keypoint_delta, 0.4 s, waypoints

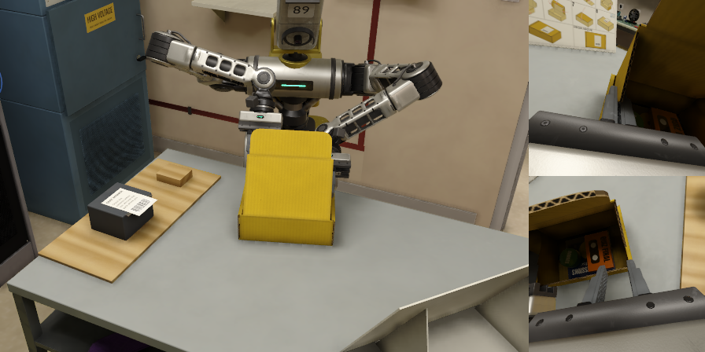R -8 794 1336, -7 78 -62, -99 -1 10, 33. L 172 833 1245, -5 23 -97, -100 -4 5, 2. Camera 933, 1 54 84, 100 -1 0

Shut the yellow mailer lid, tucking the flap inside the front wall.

R557419490511518527497519527 L500500500505499500496499500
